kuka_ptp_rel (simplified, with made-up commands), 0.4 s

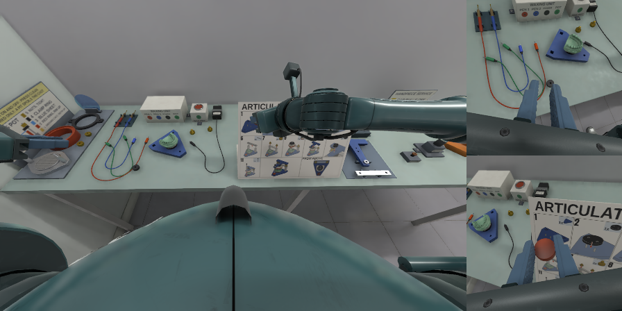R joints 87 47 -89 134 -141 69 71, 461 -74 260, 72 33 -61, 42 -91 1, 27. L joints -40 62 56 113 -87 68 -26, 392 474 232, 64 -29 -72, -42 -91 0, 17. Torso joints 462. Base. Head 0 52. Camera 104 0 543, 62 0 -79, 0 -100 0

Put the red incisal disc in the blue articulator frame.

R: PTP_REL {A1 -5.05, A2 -16.75, A3 -3.17, A4 -11.28, A5 -7.55, A6 -1.22, A7 2.19}
R: GRIP(17.9)
L: PTP_REL {A1 -0.09, A2 -0.24, A3 -0.45, A4 -0.01, A5 -0.20, A6 -0.44, A7 -0.28}
SET_torso({t1 3.6})
